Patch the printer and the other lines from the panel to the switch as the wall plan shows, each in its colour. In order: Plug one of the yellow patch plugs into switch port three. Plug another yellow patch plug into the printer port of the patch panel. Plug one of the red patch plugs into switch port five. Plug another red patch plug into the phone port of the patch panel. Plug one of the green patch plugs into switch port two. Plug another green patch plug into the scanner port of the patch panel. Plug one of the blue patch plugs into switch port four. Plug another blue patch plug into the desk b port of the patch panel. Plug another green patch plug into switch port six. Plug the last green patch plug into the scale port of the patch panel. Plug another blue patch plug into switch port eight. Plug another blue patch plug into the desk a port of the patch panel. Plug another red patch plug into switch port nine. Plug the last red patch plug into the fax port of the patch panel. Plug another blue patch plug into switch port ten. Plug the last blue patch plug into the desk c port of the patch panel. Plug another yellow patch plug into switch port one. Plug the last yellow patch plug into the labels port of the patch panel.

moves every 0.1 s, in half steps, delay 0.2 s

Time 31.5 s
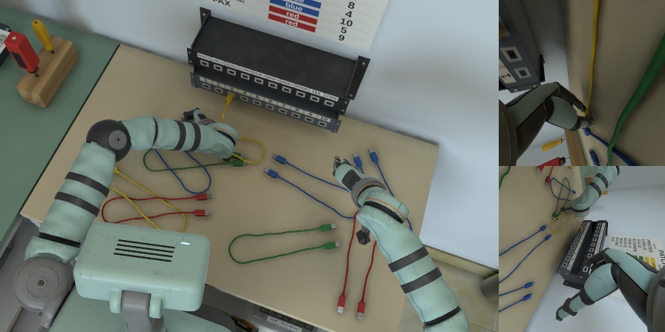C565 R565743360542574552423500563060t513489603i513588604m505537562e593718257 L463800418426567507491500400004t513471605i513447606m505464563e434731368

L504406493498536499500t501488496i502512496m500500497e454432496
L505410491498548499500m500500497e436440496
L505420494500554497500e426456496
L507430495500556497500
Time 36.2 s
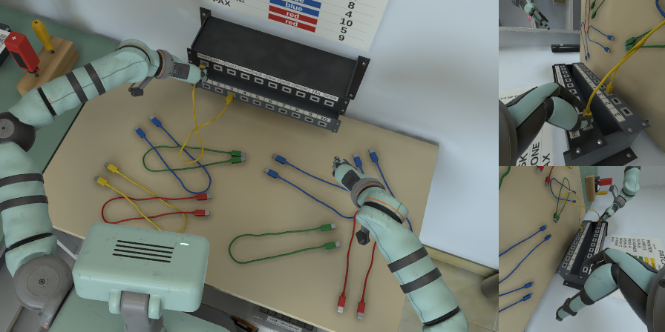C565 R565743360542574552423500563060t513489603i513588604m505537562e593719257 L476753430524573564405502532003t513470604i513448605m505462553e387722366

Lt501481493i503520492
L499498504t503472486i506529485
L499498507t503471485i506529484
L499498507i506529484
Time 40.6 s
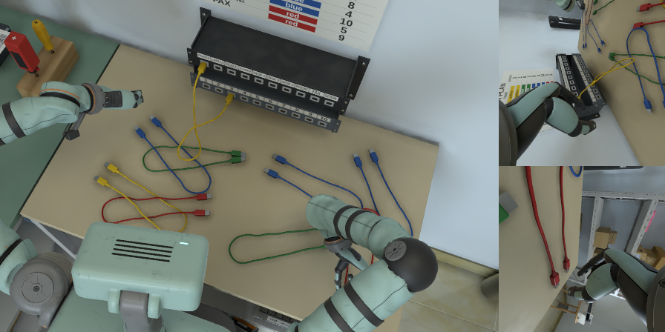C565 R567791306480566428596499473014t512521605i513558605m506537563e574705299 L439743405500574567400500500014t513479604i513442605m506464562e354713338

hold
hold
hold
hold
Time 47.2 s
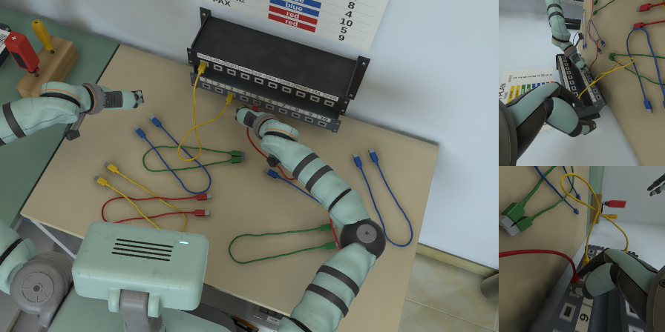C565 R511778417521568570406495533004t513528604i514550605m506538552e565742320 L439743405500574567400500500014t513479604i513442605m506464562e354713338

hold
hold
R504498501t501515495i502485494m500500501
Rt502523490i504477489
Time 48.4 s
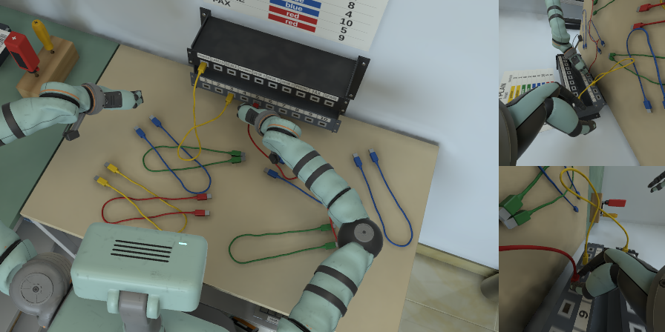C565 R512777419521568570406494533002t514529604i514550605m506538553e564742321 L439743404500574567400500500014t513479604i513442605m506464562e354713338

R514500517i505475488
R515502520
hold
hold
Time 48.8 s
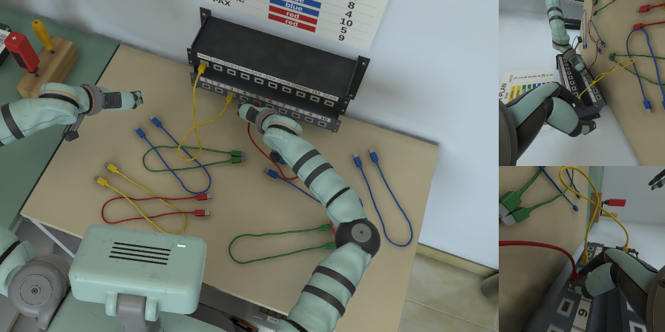C565 R512777421520568570406495533002t517529604i513550605m506538552e563742322 L438743404500574567400500500014t513479604i513442605m506464562e354713339

hold
hold
R505502504t499513496i502486495
R500502500t501500500i500499500
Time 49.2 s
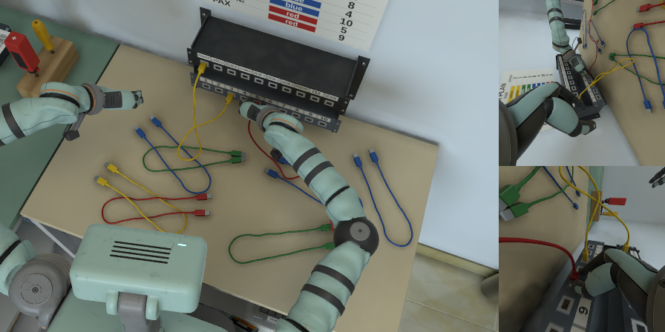C565 R512777422520568570406494533002t517529604i513550605m506538552e563743322 L439743404500574567400500500014t513479604i513442605m506464562e354713339

R498502496t500499500i500501500
R499502492t500499500i500502500
R497500487t500499500i500502500
R496494483t501498500i500502500
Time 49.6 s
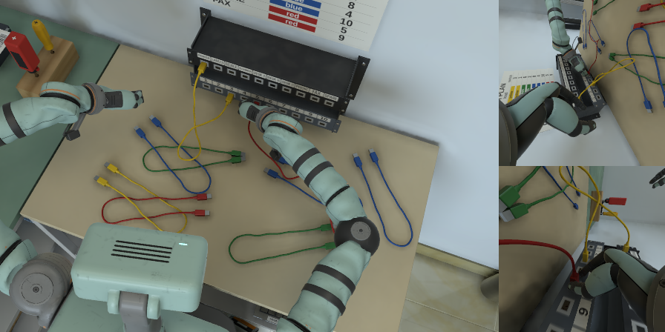C565 R512778422521568571406494533005t517527604i513551606m506538552e563742322 L439743405500574567400500500014t513479604i513442605m506464562e354713339

R493482474t499495500i500505500m500499504
R491472467t498495500m500499503
R491472467t497496500m499499507
R493476468m499499506
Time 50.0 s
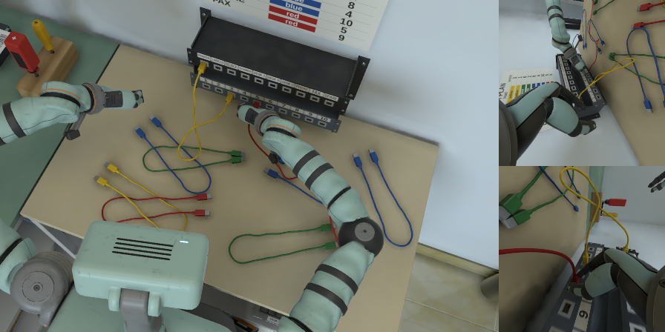C565 R511778420521568570406495533008t517525604i513554606m506538552e565742321 L439743405500574567400500500014t513479604i513442605m506464562e354713338

R497480472496508499500t498500500m499500505
R502484473491520498500m500500503
R508484462490532497500t499500500
R514484452491544495500m500500502
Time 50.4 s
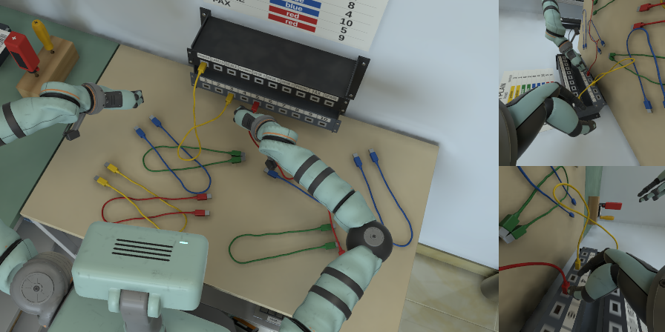C565 R510772412523568569407495536014t514521604i513558606m505536560e568738318 L439743405500574567400500500014t513479604i513442605m506464562e354713338

R522484445495552496500
R529488443500556497500e500476497
R536492441501556498500e497474497
R538494438501556498500
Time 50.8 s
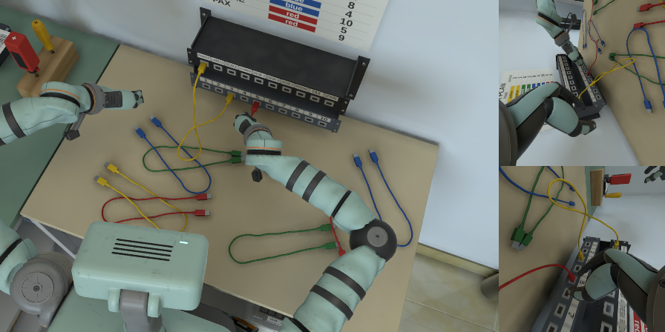C565 R513769402544571555422500563013t513521604i513558606m505536562e569734317 L439743405500574567400500500014t513479604i513442605m506464562e354713338

R544498435500556497500
R549502431498558499500
R553502430498558499500
R556504427498558496500e493464496
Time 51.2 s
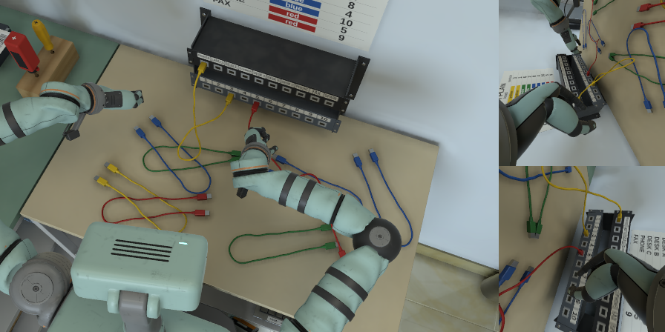C565 R522768388563570532455499589014t513521604i513558606m505536563e569728316 L439743405500574567400500500014t513479604i513442605m506464562e354712338

R556508427498558496500e492454494
R557510428497558497500
R560512428497558497500
R559516429497558497500
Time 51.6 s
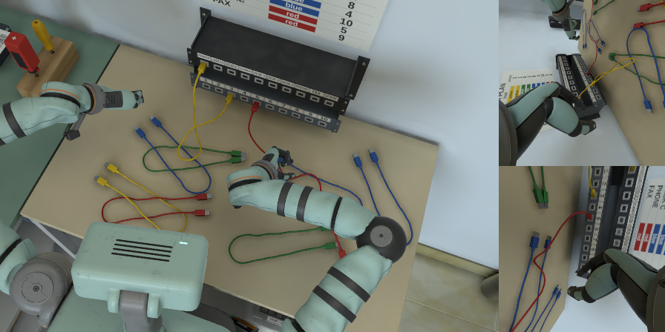C565 R535770372572570503496499600014t513521604i513558606m505536563e569721314 L439743405500574567400500500014t513479604i513442605m506464562e354713338

R559518432497558497500
R559520435497558497500
R555522439498558499500
R551526444498558499500
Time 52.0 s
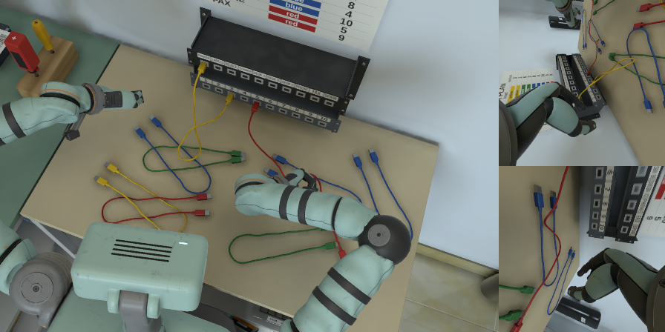C565 R548774356567569472538499592014t513521604i513558606m505536563e567711311 L439743405500574567400500500014t513479604i513442605m506464562e354713338

R549530447497558500500e499502502
R545534452497556500500e505514504
R542544459497552500500
R535550464498546499500
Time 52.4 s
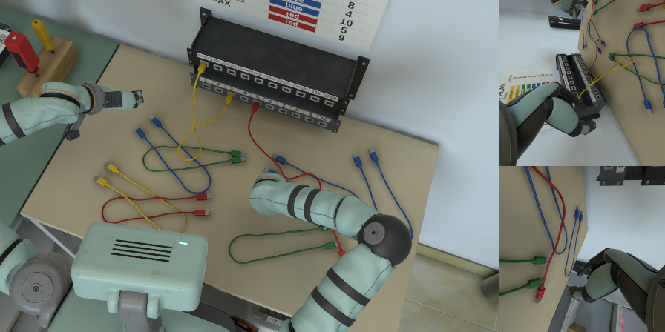C565 R559780343550568446574499568014t513521604i513558606m505536563e566707310 L439743405500574567400500500014t513479604i513442605m506464562e354713338

R526544472498532499500
R515532481500518500500
R506516489500508500500
hold
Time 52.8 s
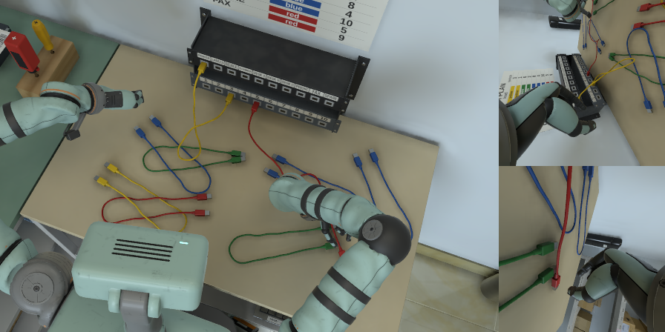C565 R566791335529567432592500539014t513521604i513558606m505536563e567712312 L439743405500574567400500500014t513479604i513442605m506464562e354713338

hold
hold
R505510494500502500500
R507522488500504500500
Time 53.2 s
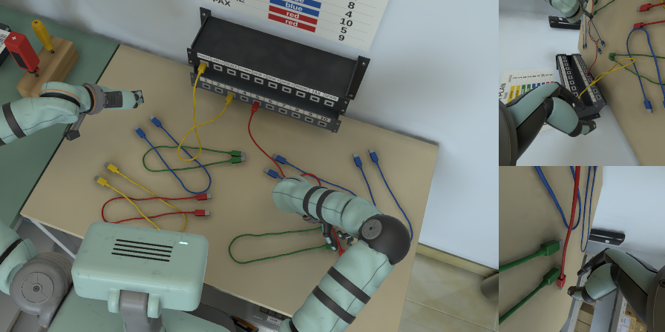C565 R566793334527567430593500536014t513521604i513558606m505536563e568713312 L439743405500574567400500500014t513479604i513442605m506464562e354713338

R509524486
R507524488502502501500t500502500i500496499
R505520491t500505500i500494500
R502514494500502500500
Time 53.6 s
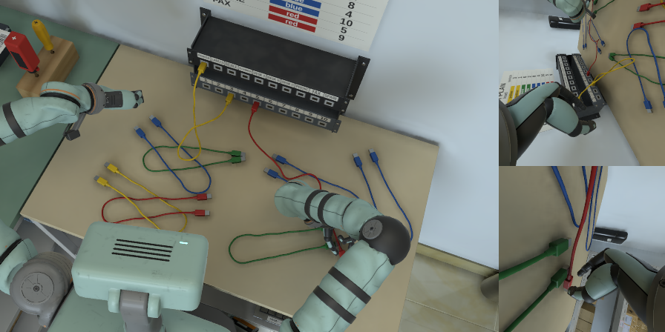C565 R568798332526566430594500534013t513521604i513558606m505536563e569716312 L439743405500574567400500500014t513479604i513442605m506464562e354713338

R500506497t500504500i500495500
Rt499504500i500494500
hold
R500494497t500502500i500497499
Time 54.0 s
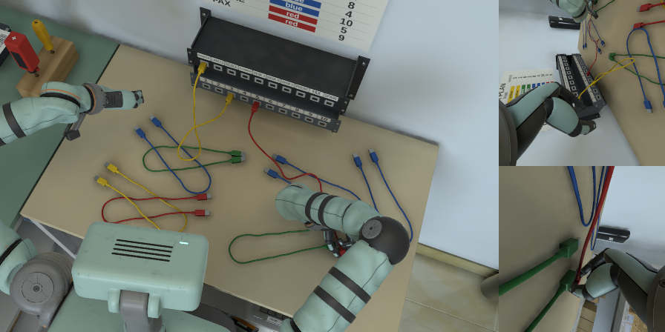C565 R568801332525567430594500533006t513525604i513552606m505536563e569718313 L439743405500574567400500500014t513479604i513442605m506464562e354713338

R493474489t501506498i501493497m500500498e504490493
R483450486500496500500t502511496i502489495m500500497
R472430493500480500500t502512496i502489496
R463420503498464499500t501513496i502489496m500500497
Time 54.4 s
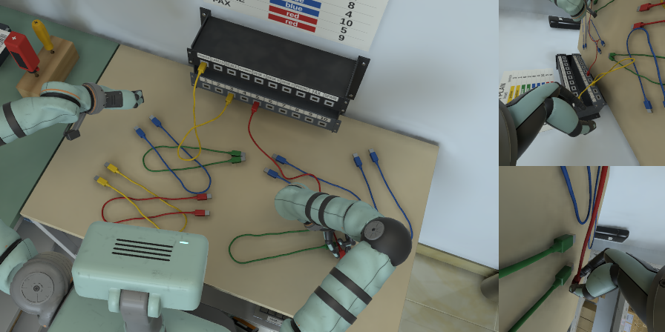C565 R567797330525567430594500534005t513526605i513550605m505536562e569717312 L439743405500574567400500500014t513479604i513442605m506464562e354713338

R460426517498452499500m500500497
R463436529497446500500e495474488
R467444537497444497500m500500497e502490491
R467448540498442499500e508500491
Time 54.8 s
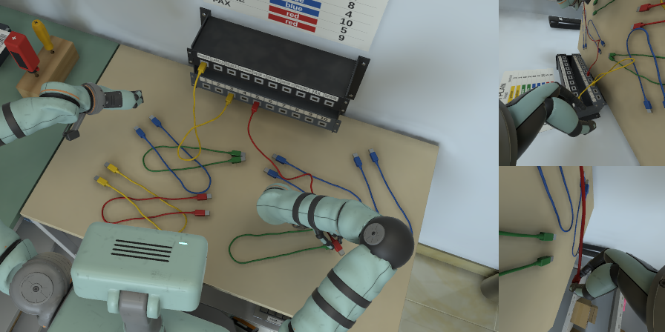C565 R559781333545567441580500560004t513527604i513549605m505537558e566705309 L439743405500574567400500500014t513479604i513442605m506464562e354713338

R467450546498442499500e519512490
R468452549498442499500m500500498
R468456554498442499500
R469458560500442500500
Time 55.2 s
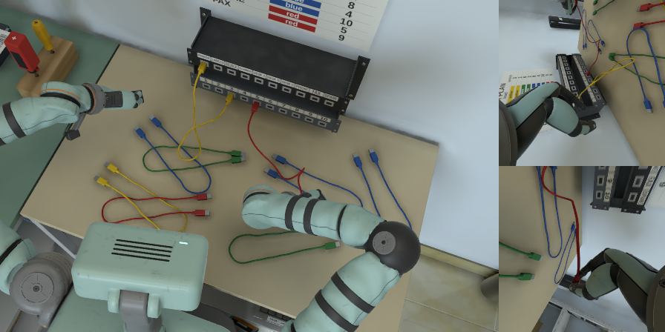C565 R552770344568565465546500589004t513527604i513549605m505537556e568704306 L439743405500574567400500500014t513479604i513442605m506464562e354713338

R472460562500442500500t502512496m500501498
R473462564501442498500
R475466565501442498500
R476468566501440498500
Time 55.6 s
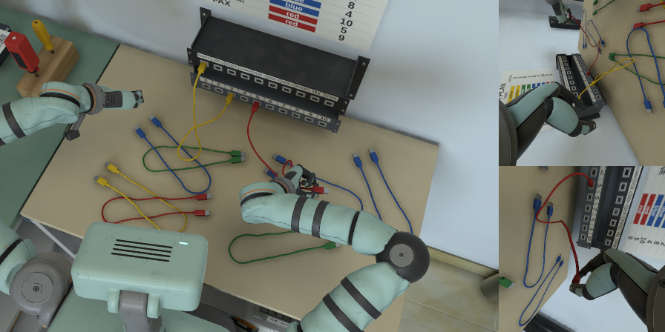C565 R545761360576564497503501600004t513527604i513549605m505537554e575712304 L439743405500574567400500500014t513479604i513442605m506464562e354713338

R478472567503440500500
R481476567503440500500
R485480565503440500500
R488484565503440500500
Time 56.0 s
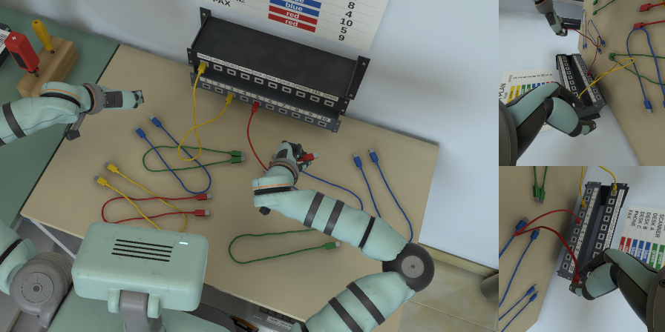C565 R539754376571564531459501591004t514527604i513550605m505538553e580722302 L439743405500574567400500500014t513479604i513442605m506464562e354713338

R490488562503438500500
R493492559503440500500
R498498558502444501500
R501504558502448501500
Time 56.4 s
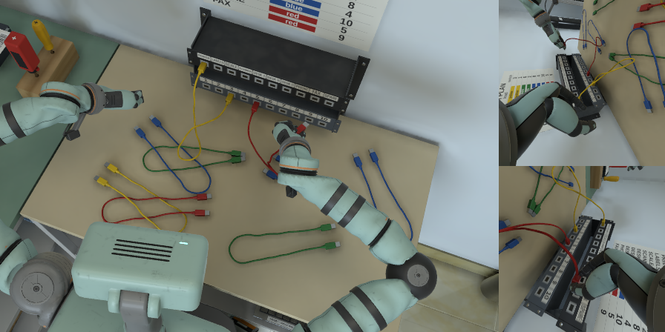C565 R536752390554563556427502568004t514527604i513550605m505538553e583728300 L439743405500574567400500500014t513479604i513442605m506464562e354713338

R505508551503462503500
R507510539503478503500
R503506521
R500502503502498501500
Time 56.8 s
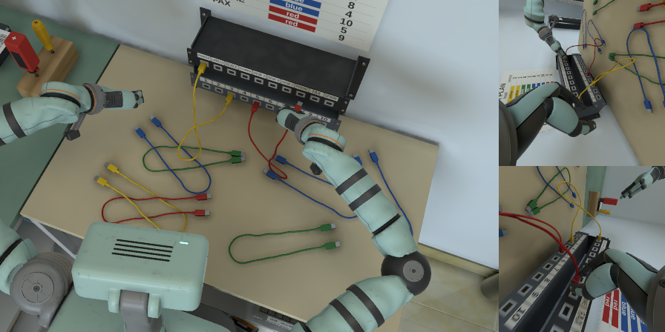C565 R535753404529562573407501536004t514527604i513550605m505538553e582732302 L439743405500574567400500500014t513479604i513442605m506464562e354713338

R500498497
hold
hold
hold
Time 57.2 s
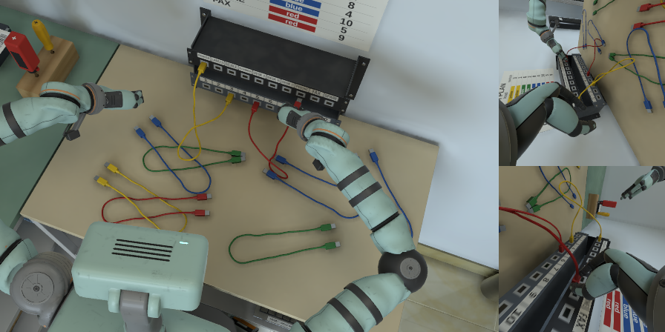C565 R535753406527562574406500534004t514527604i513550605m505538553e581734304 L439743405500574567400500500014t513479604i513442605m506464562e354713338

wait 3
R502496501506498499500
R502496504508496499500
R502496504e497500503
R503496505
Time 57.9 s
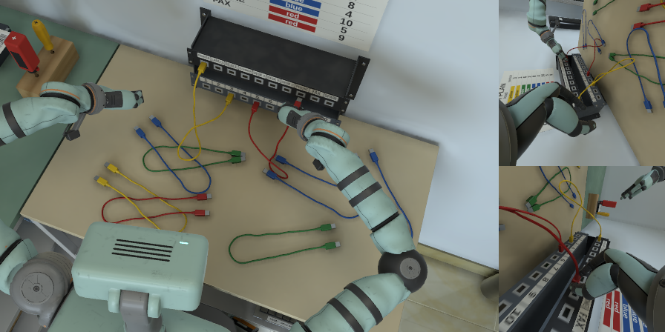C565 R535753406526560575406500533004t514527604i513550605m505538553e582735304 L439743405500574567400500500014t513479604i513442605m506464562e354713338

R502496504
R502498504
R503498505
R503498505
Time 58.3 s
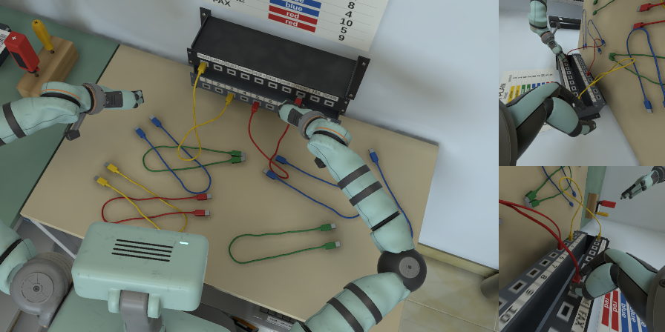C565 R536753408525559577405499532004t514527604i513550605m505538553e581734304 L439743405500574567400500500014t513479604i513442605m506464562e354713338

R503496503
R502496501
hold
hold
